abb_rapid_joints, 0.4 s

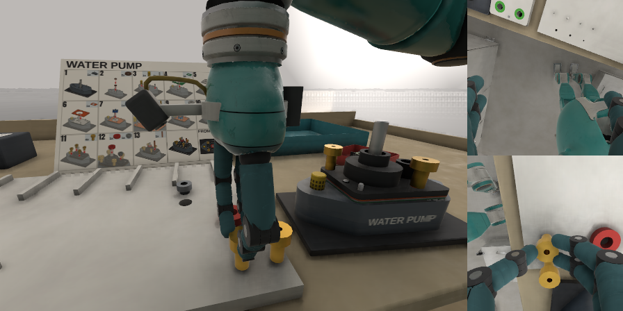R joints 78 56 -60 131 87 -96 107, 324 -128 60, -1 0 -100, 96 -28 0, 14, tips 0 -16 144, 12 15 146, -12 15 146. L joints 138 85 -83 101 -51 114 -37, 344 275 398, 0 0 -100, 0 -100 0, 126, tips 0 75 145, 12 -74 147, -12 -74 147. Torso joints 474. Base. Head -29 18. Camera 190 -45 189, 83 -45 -31, -48 -88 0
T_ROB_R: MoveAbsJ [77.9,55.8,-60.3,131.3,86.8,-96.0,107.2], vmax, fine, tool0;
T_ROB_R: g_MoveTo 14.5;
T_ROB_R: Set_thumb [0.0,-16.4,144.4];
T_ROB_R: Set_index [11.5,14.9,146.1];
T_ROB_R: Set_middle [-11.5,15.5,145.9];
T_ROB_L: MoveAbsJ [137.7,84.5,-82.7,100.6,-51.0,114.2,-37.0], vmax, fine, tool0;
T_ROB_L: g_MoveTo 126.1;
T_ROB_L: Set_thumb [0.0,75.1,145.4];
T_ROB_L: Set_index [11.5,-74.1,146.5];
T_ROB_L: Set_middle [-11.5,-74.1,146.5];
Set_torso [473.6];
Set_base [0.0,0.0,0.0];
Set_head [-28.6,18.3];

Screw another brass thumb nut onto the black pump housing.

T_ROB_R: MoveAbsJ [81.2,57.1,-57.1,131.4,92.4,-98.0,107.4], vmax, fine, tool0;
T_ROB_R: g_MoveTo 0.0;
T_ROB_R: Set_thumb [0.0,-2.1,137.9];
T_ROB_R: Set_index [11.5,2.9,141.4];
T_ROB_R: Set_middle [-11.5,2.6,141.0];
Set_base [0.1,0.0,0.0];
Set_head [-28.4,18.2];
